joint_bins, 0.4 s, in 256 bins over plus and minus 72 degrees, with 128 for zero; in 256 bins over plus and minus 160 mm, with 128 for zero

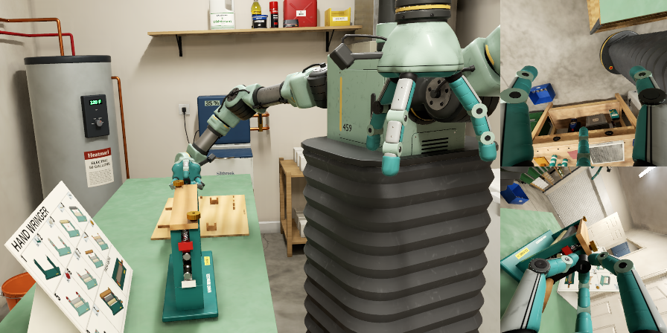R joints 69 74 -121 65 -15 110 63, 398 -417 208, 28 96 0, 81 -23 54, 16, tips 0 -17 146, 14 8 146, -12 8 146. L joints 4 125 6 118 -84 99 -94, 318 411 426, 0 0 -100, 0 -100 0, 142, tips 0 82 147, 71 -41 147, -71 -41 147. Torso joints 505. Base. Camera 712 841 539, -37 -90 -22, -92 39 -3

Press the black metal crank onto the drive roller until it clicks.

126 126 128 125 128 130 126 38 128 128 128 128 128 128 128 128 128 128 128 128 128 128 128 128 255 128 128 128 128 128 128 128 128 128 128 128 128 128
